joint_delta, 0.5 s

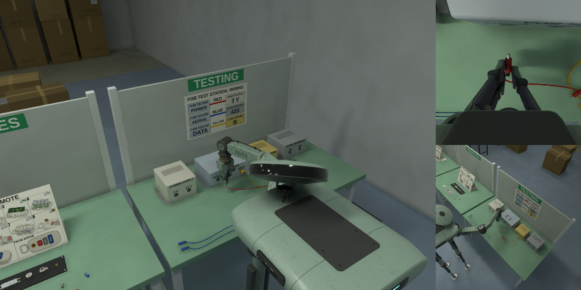R joints 54 111 -96 74 112 -90 17, 803 -167 883, 0 0 -100, 3 -100 0, 12. Torso joints 573. Base. Camera -446 599 1966, 75 -43 -50, -51 -86 -2

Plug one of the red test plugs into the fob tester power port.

R461478483452485506498495 B500500500
